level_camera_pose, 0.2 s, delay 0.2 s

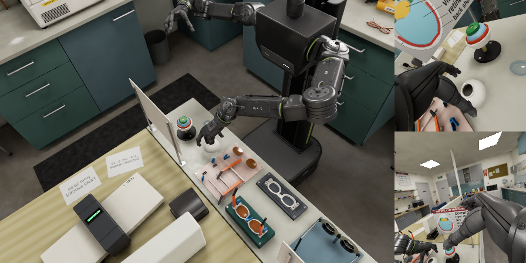R -149 663 1009, 23 42 -88, -82 -39 -40, 81, tips 13 -10 103, 18 89 104, 3 90 105, -11 90 102, -24 88 86. L -71 970 693, 0 100 0, 96 0 29, 81, tips 13 9 104, 20 -88 105, 5 -88 105, -8 -33 55, -18 -32 50. Base. Camera 1021, -10 79 60, 99 13 0
R463666502523542412418461460081t500500500i500500500m500500500r500500500l500500500 L482742423500600500596500529081t500500500i500500500m500500500r500500500l500500500 B500500500

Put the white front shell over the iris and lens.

L482752423i500500501l501500500
